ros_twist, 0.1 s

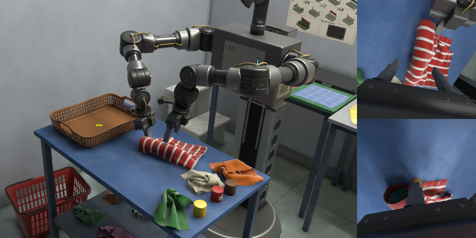R 516 -178 24, -6 24 -97, -96 -29 -1, 0. L 531 -34 124, 7 -23 -97, -96 -29 0, 84. Base. Camera 1591 919 947, -67 -58 -47, -68 73 7

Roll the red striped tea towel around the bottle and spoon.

right_twist: {linear: {x: 0.000, y: 0.000, z: 0.000}, angular: {x: 0.00, y: 0.00, z: 0.00}}
right_gripper: {position: 0.000}
left_twist: {linear: {x: 0.000, y: 0.000, z: 0.000}, angular: {x: 0.00, y: 0.00, z: 0.00}}
left_gripper: {position: 0.084}
cmd_vel: {linear: {x: 0.000, y: 0.000}, angular: {z: 0.00}}
